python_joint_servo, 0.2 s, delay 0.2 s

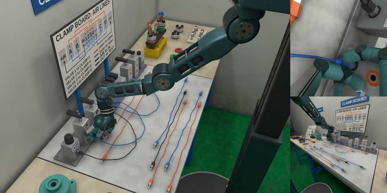R joints -20 41 37 27 -89 10, 567 269 34, 37 40 -84, 93 -10 36, 24, tips 0 29 105, 14 8 133, -13 8 133. Torso joints 792. Base. Camera 29 923 973, 31 -71 -64, -92 -40 0
arm.servo_j([-0.348, 0.717, 0.640, 0.469, -1.551, 0.166])
arm.gripper.move(0.024)
arm.move_thumb(0.000, 0.029, 0.105)
arm.move_index(0.014, 0.008, 0.133)
arm.move_middle(-0.013, 0.008, 0.133)
torso.move(0.792)
base.move(0.000, 0.000, 0.000)

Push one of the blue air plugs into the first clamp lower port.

arm.servo_j([-0.339, 0.821, 0.434, 0.471, -1.453, 0.112])
arm.gripper.move(0.009)
arm.move_thumb(0.000, 0.029, 0.106)
arm.move_index(0.003, 0.002, 0.126)
arm.move_middle(-0.003, 0.002, 0.126)
base.move(0.000, 0.000, -0.001)
